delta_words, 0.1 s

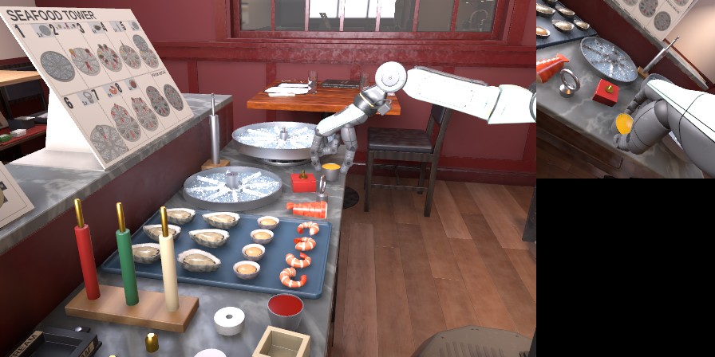R 162 366 1032, -2 100 0, -98 -2 22, 26, tips 19 25 149, 19 88 150, 8 52 79, -13 49 71. Base. Camera 404, 0 36 93, 100 0 0

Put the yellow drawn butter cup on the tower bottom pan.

R left 4 up 30 away 2 cw 1 close 15t501508499i501492499m500501497r500501497
